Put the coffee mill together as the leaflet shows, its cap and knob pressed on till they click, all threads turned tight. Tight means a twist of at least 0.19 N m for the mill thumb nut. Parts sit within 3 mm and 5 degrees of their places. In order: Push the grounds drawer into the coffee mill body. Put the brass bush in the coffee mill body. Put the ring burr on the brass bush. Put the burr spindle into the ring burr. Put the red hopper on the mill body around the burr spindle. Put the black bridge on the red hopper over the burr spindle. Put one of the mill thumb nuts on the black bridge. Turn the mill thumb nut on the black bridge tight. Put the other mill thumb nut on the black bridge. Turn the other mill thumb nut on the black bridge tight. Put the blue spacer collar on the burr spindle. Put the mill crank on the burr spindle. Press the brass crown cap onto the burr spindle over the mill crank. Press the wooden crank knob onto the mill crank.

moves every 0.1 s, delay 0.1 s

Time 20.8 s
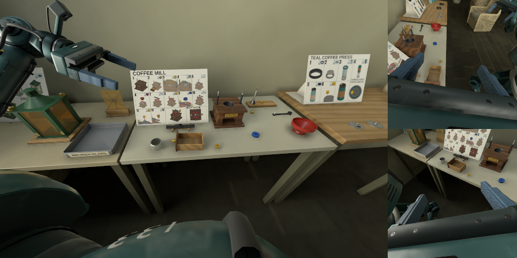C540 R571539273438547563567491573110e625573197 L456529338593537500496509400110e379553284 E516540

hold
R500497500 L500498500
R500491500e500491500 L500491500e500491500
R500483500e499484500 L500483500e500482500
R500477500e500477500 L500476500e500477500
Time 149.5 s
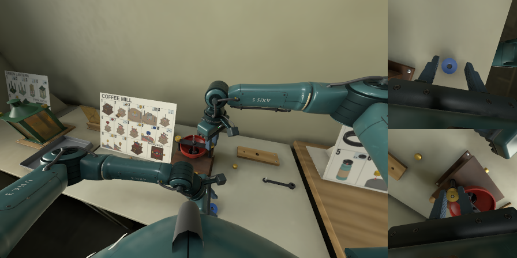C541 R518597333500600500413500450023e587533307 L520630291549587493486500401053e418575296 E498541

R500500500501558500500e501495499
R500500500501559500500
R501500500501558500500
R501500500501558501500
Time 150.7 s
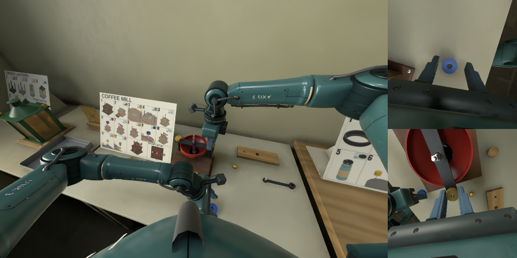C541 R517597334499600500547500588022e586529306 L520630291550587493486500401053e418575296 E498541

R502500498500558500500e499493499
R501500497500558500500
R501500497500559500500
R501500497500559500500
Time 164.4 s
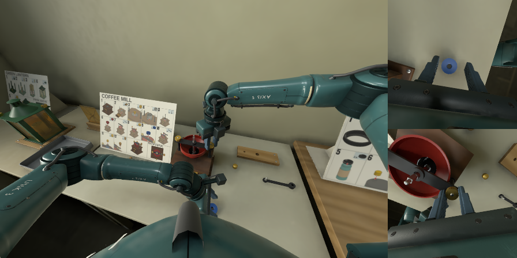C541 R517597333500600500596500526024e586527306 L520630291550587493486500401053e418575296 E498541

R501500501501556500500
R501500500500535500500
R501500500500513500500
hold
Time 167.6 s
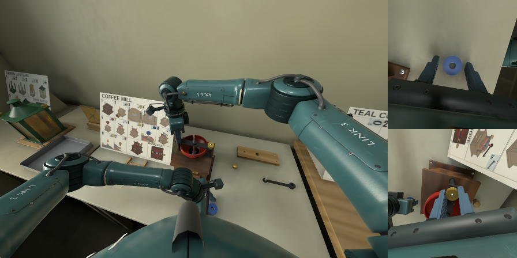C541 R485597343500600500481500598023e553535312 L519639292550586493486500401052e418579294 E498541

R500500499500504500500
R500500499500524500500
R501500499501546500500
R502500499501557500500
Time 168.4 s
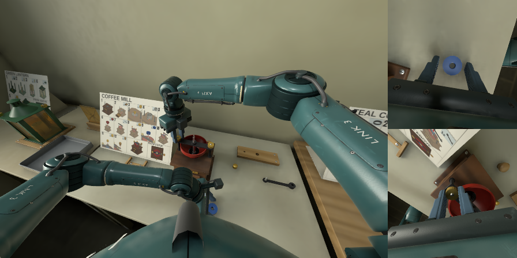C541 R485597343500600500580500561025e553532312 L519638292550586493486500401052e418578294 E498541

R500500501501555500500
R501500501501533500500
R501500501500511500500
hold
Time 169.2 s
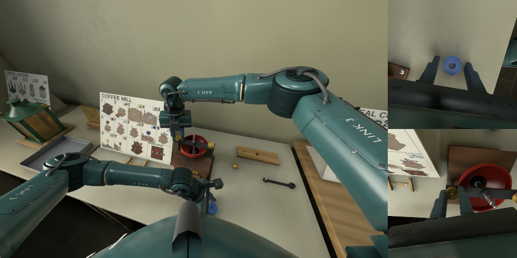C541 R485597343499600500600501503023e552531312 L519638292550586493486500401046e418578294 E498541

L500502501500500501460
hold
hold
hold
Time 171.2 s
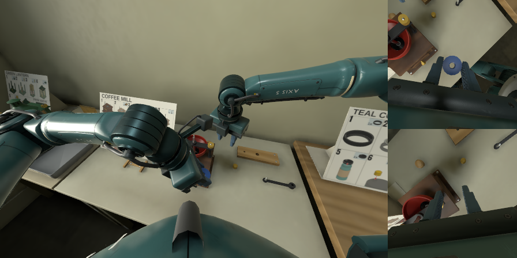C541 R534590332513598516575500433040e593518300 L507577294547587518535500406036e411549301 E498541

R551520488504522495500 L487466528500481500500
R552521487503522495500 L487481540500480500500
R551520488503522494500 L489499548500482500500
R551520488503522494500e523509480 L491513550500484500500
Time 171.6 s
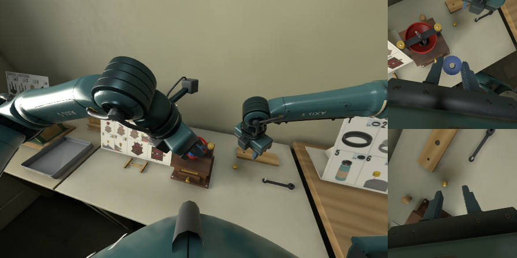C541 R559602326528595514544500410040e609524291 L501567310539587531562500422036e408541300 E498541

R551520487502522494500e523515479 L492519549501486500500
R550519486501522494500e525524478 L493522545501487500500
R551519486501522493500e524526477 L495525539501489500500
R551520487501522493500 L497526527501493500500
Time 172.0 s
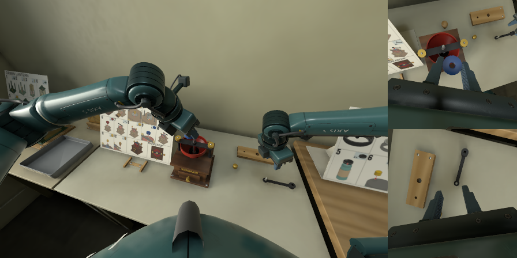C541 R579608321538592506516500401040e617529283 L498573328533587537576499434036e407544300 E498541

R550520486500522493500 L498523513500497500500e500509499
R547521486500521494500e514517480 L499516503500499500500e500506499
R542524488500519495500e510518484 L500507500e498502499
R531525491499514496500
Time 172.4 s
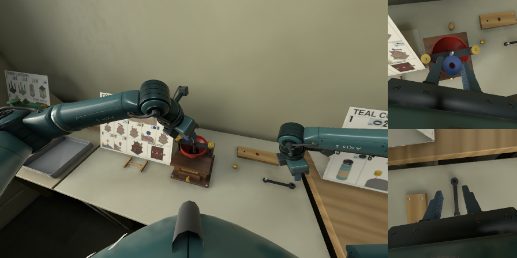C541 R601618315546588492482500402040e625537274 L497582333531587539579500438036e407548300 E498541

R515524496
R503518499500501499500
hold
hold
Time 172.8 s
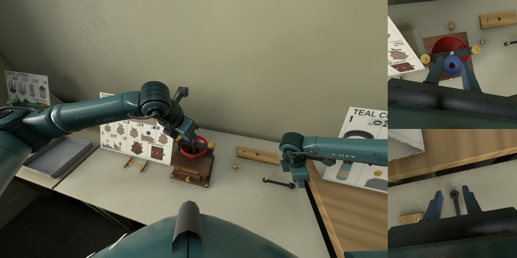C541 R607627313548586486473500404040e626542273 L497582333531587539579500438036e407548300 E498541

hold
R500500500
R500502500 L501500501
R500509501 L504501506
R500517502 L508502512
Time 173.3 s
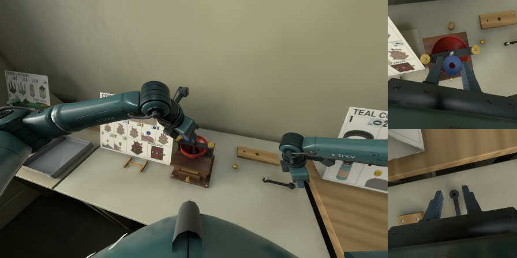C541 R607627313548587487473500404040e626542273 L497582334531587539579500438036e407548300 E498541

R500522501e497514504 L509502514
R499522500e497517503 L508501512
R500519499 L505500506
R500513501 L501500502
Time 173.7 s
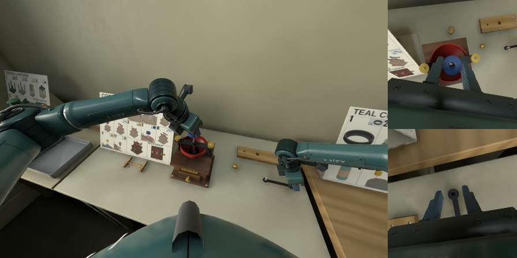C541 R607636313549586486473500404040e624548276 L501582339531587539579500438036e412548302 E498541

R500507500 L500503500
L500506500
L500507500
L500507500
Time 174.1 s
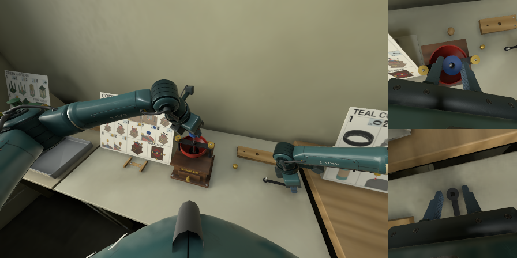C541 R608639313549586487473500404039e623548276 L501584339531587539579500438036e412549302 E498541

L500507500
L500509500
L500510500
L501511500
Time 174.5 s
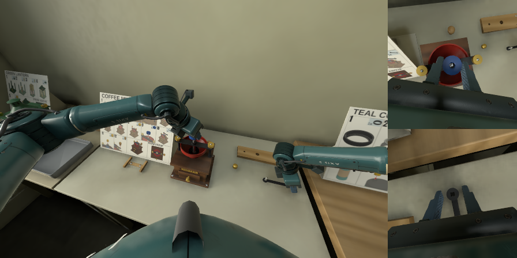C541 R608639313549586487474500404040e623548276 L501587339531587539579500438036e412551302 E498541

L501510501
L500509500
L500509500
L500508500
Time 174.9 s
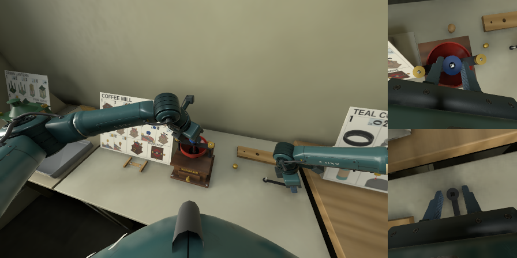C541 R607639313549586487474500404040e623548276 L501592339531587539579500438036e412554301 E498541

L500505500
hold
hold
R500502500500500501460 L500500500500500500510
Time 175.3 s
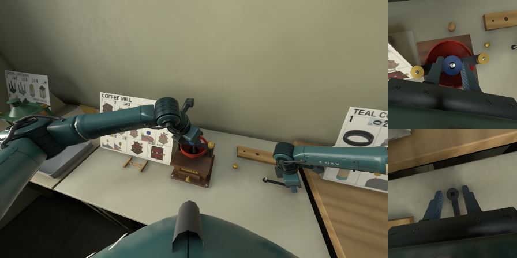C541 R608639313549586487474500404040e623548276 L501594339531587539579500438036e411554301 E498541

hold
hold
hold
hold
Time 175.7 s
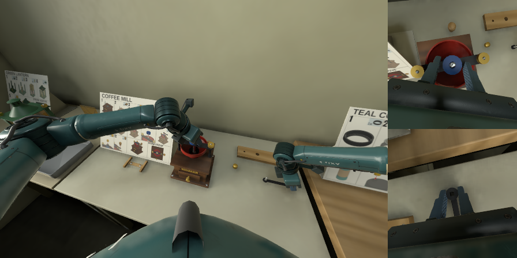C541 R607639314548587487474500404023e624548276 L501594339531587539579500438046e411554301 E498541

hold
R500496500 L501495501
R500485500 L501486501
R494476502500494500500 L500477500
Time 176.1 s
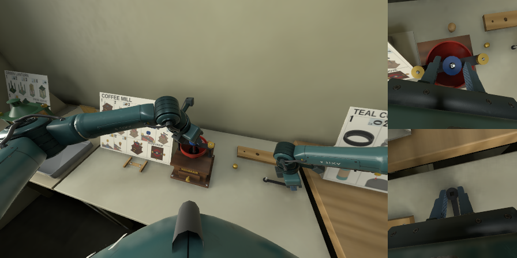C541 R607637313548587487474500404022e624548276 L501592339531587539579500438046e411554301 E498541

R483473506500484500500 L498472499
R474474510500474500500 L489476498500497500500
R467476512500468500500 L475488496500493501500
R464478512500467500500 L463499494499490501500
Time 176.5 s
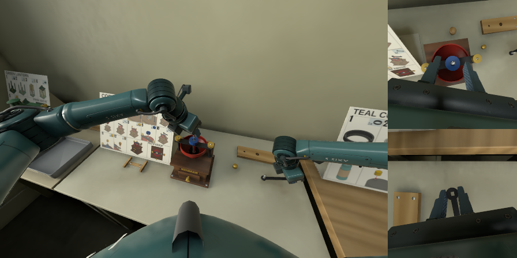C541 R599626316550587501503500400022e624545274 L497582339530587540581500441046e410549301 E498541

R463478513500466500500e494490510 L455507492499488500500
R462479513500465500500e494488510 L452511491499487500500
R461479512500465500500e495488508 L451511491499487501500
R461479512500466500500 L452512491499487501500
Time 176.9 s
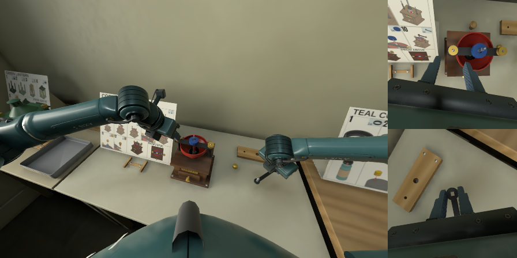C541 R582617322542587526553500416022e622541278 L478585335521587544590500457046e397550293 E498541

R461479511500466500500 L452512491499487500500
R460478511500466500500 L452511491499487500500
R460478510500466500500 L452511491499487501500e472496465
R461479510500465501500 L454511492499488501500
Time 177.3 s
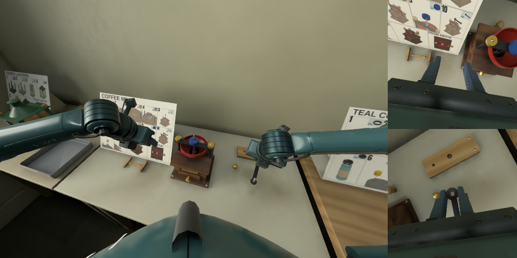C541 R564607327524587544589499454022e620537282 L456590331512588547597500476046e382551278 E498541

R460479510500465501500e495486503 L456510492499488500500
R459479509500465500500e494485505 L463509493499490500500
R459479508500465500500e493486505 L473507495500493500500
R460479508500465500500 L485504497500496500500
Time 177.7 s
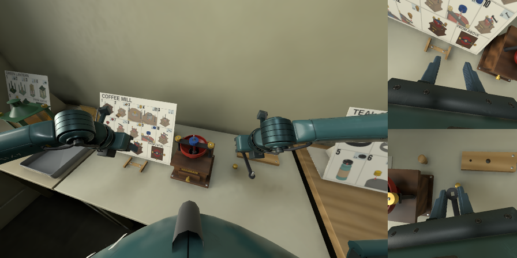C541 R546597331497587550600500506022e618531284 L438594328504588547600500492046e373549263 E498541

R461479507499466500500 L494501499
R460478507499466500500
R461478506500465500500 L500500500
R461479505500465500500
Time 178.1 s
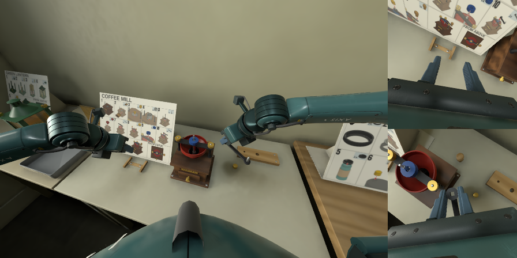C541 R528588335472587541583500556022e613526287 L435595327503588547600500494046e371548259 E498541

R461479505500465500500
R463481505500465500500e479496517
R466486504500466500500e478500518
R474496502500475501500
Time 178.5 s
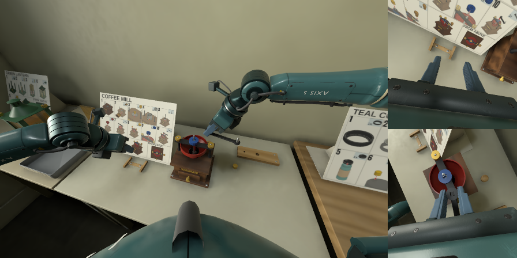C541 R509578337454587518537500593022e603523296 L436595327503588547600500494046e372548260 E498541

R487511501500488500500
R497515500
R500507500
hold
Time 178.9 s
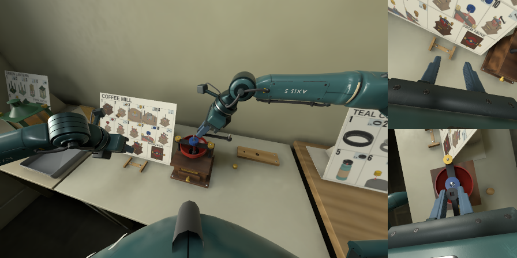C541 R506582337452587513527500596022e600526299 L436595327503588547600500494046e371548260 E498541

R500500500
hold
R497500501
R491501502
R487501504
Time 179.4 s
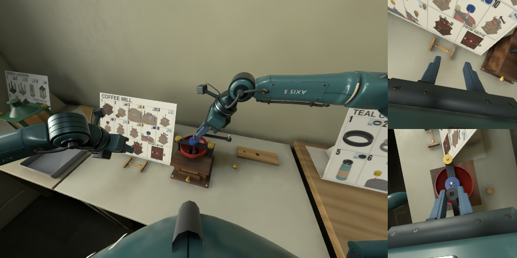C541 R505583338452587514527500596022e598526300 L436595327503588547600500494046e371548260 E498541

R487501504
R491501502
R496500501
R499501500
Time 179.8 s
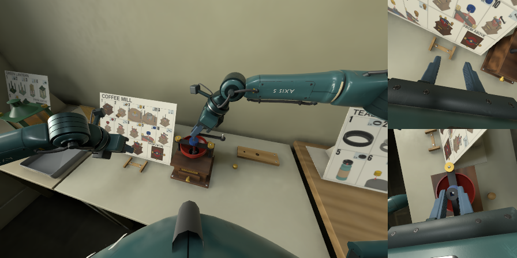C541 R500583339452587514527500596022e595526302 L436595327503588547600500494046e372548260 E498541

R500504500
R501506500
R501506500
R500506500
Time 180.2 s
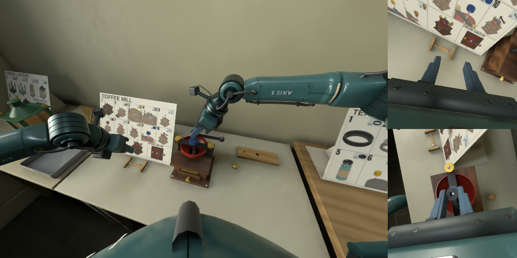C541 R500585339452587514527500596022e595527302 L436595327503588547600500494046e372548260 E498541

R500506500
R500506500
R500507500
R500508499
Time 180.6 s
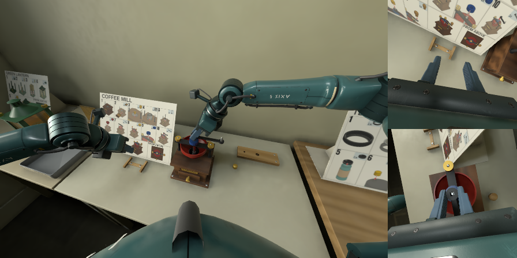C541 R500588339452587514527500596022e595528302 L436595327503588547600500494046e372548260 E498541

R500509499
R500507500
hold
hold
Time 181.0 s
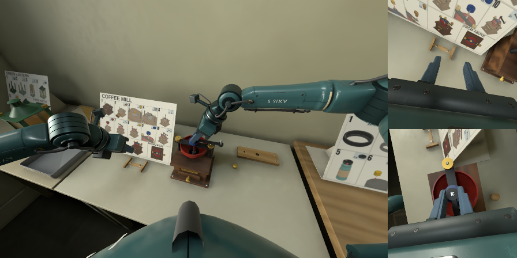C541 R500591339452587514527500596022e594530303 L436595327503588547600500494046e372548260 E498541

hold
hold
R500500500500500500511 L500489500
L500475500
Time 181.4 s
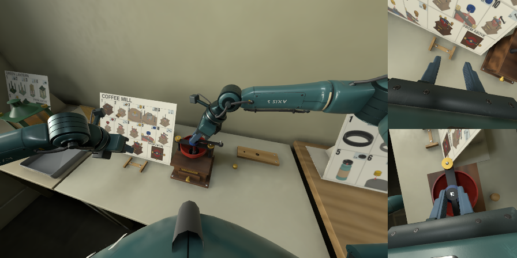C541 R500591339452587514527500596026e594530303 L436593327503588547600500494046e372548260 E498541

L501462500500499501500
R501499500 L504453501500500501491
R501490500 L516453503
R501480500 L529459504500502500500
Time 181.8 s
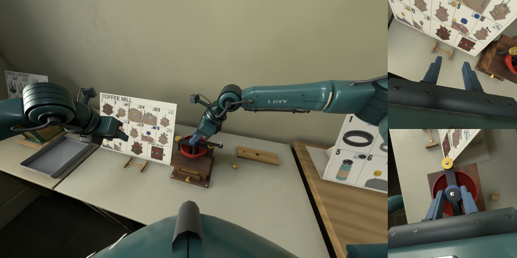C541 R500591339452587514527500596033e594530303 L437576327503588547600500494038e372544262 E498541

R507475498500503500500e506484493 L542473505501504500500e524488541
R515475495500507500500 L550486505501505500500e531491544
R530484490500514500500 L554495505501505500500e537493544
R543495486500520500500 L555499506501505500500
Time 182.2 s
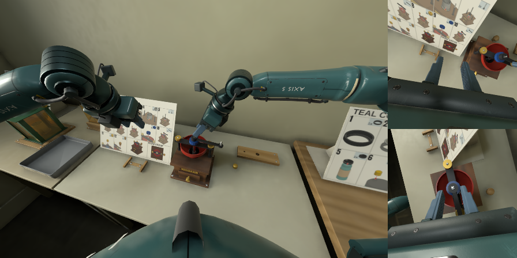C541 R508580337454587519539500592033e601523297 L460566330506588548599500487037e387539285 E498541

R549500484500523500500 L556500505502505499500
R549500483499523500500 L555500505502504499500
R550500483499523499500 L555500506502504500500
R551501483499524499500 L555499506501505500500
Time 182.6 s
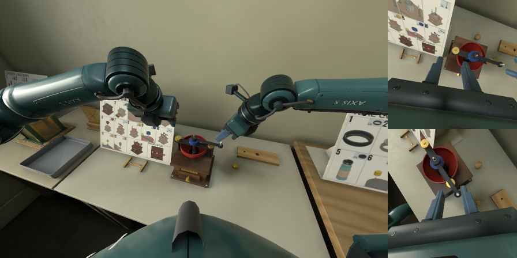C541 R530580329464587534568500573033e618523281 L484566332509587549598501481037e407537300 E498541

R551500484500524499500 L555500505501506499500
R551500486500523499500e525512458 L555500505502505499500
R553500493499523500500e522514457 L555500505502505499500
R554500500499523500500 L555499506502505499500
